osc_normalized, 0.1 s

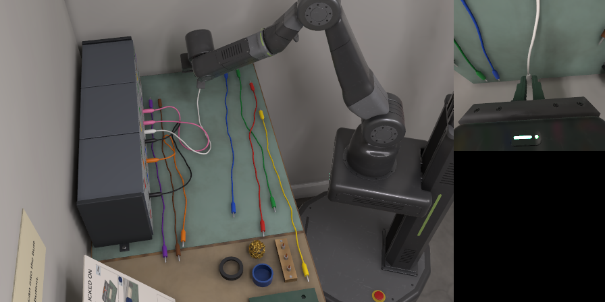R 634 -110 56, 18 -46 -87, 93 37 0, 11. Base. Camera 263 1071 1130, 15 -63 -77, -97 -22 -1

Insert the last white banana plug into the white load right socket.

[0.030, 0.035, 0.021, -0.001, 0.001, 0.170, 1.00, 0.000, 0.000, 0.000]
